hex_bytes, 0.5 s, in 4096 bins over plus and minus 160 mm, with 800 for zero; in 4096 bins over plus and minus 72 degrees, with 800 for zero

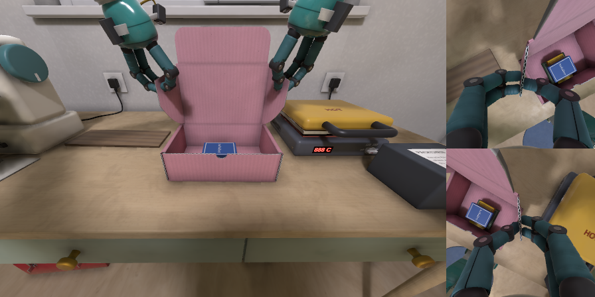R 126 47 346, -18 94 30, 85 -1 52, 0, tips 0 -8 145, 12 7 146, -12 7 146. L -132 63 352, 19 94 30, 84 1 -54, 0, tips 0 9 129, 12 -5 131, -12 -7 129. Base. Head 0 31. Camera 989, 0 52 85, 100 0 0

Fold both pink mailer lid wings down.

78F6BF8337648C0AAAFFF8008008008008008008008008007A492783D8A38C3562FFF800800800800800800800800800800800800800800
